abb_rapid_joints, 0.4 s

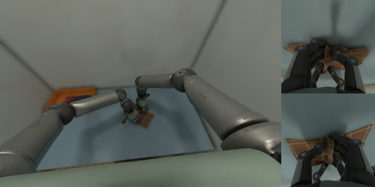R joints 76 1 -125 53 -57 17 -78, 540 -54 817, -16 4 -99, -68 -73 8, 8, tips 0 -11 141, 23 17 144, 0 15 145, -23 15 145. L joints 55 18 -86 81 -67 -29 9, 470 12 818, 4 -14 -99, 70 71 -7, 9, tips 0 12 142, 23 -17 145, 0 -15 145, -23 -15 145. Torso joints 871. Base. Head -6 53. Camera 128 -8 1590, 60 -6 -80, -10 -100 0
T_ROB_R: MoveAbsJ [76.2,1.3,-124.6,53.4,-56.5,16.7,-78.2], vmax, fine, tool0;
T_ROB_R: g_MoveTo 7.9;
T_ROB_R: Set_thumb [0.0,-11.1,141.3];
T_ROB_R: Set_index [23.0,16.8,144.2];
T_ROB_R: Set_middle [0.0,14.5,145.0];
T_ROB_R: Set_ring [-23.0,14.7,145.0];
T_ROB_L: MoveAbsJ [54.6,17.7,-86.3,80.7,-66.5,-29.3,8.7], vmax, fine, tool0;
T_ROB_L: g_MoveTo 9.2;
T_ROB_L: Set_thumb [0.0,11.9,141.6];
T_ROB_L: Set_index [23.0,-17.2,145.3];
T_ROB_L: Set_middle [0.0,-15.0,145.1];
T_ROB_L: Set_ring [-23.0,-14.8,144.9];
Set_torso [871.4];
Set_base [0.0,0.0,0.0];
Set_head [-5.7,52.6];

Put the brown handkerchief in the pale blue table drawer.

T_ROB_R: MoveAbsJ [75.9,0.6,-125.0,51.8,-56.8,17.8,-78.7], vmax, fine, tool0;
T_ROB_R: g_MoveTo 0.5;
T_ROB_R: Set_thumb [0.0,-7.4,141.3];
T_ROB_R: Set_index [23.0,11.4,144.7];
T_ROB_R: Set_middle [0.0,10.3,145.0];
T_ROB_R: Set_ring [-23.0,11.7,145.0];
T_ROB_L: MoveAbsJ [54.5,18.1,-86.3,80.5,-66.0,-29.0,7.9], vmax, fine, tool0;
T_ROB_L: g_MoveTo 0.0;
T_ROB_L: Set_thumb [0.0,7.9,140.6];
T_ROB_L: Set_index [23.0,-9.8,144.4];
T_ROB_L: Set_middle [0.0,-10.4,144.2];
T_ROB_L: Set_ring [-23.0,-10.7,143.9];
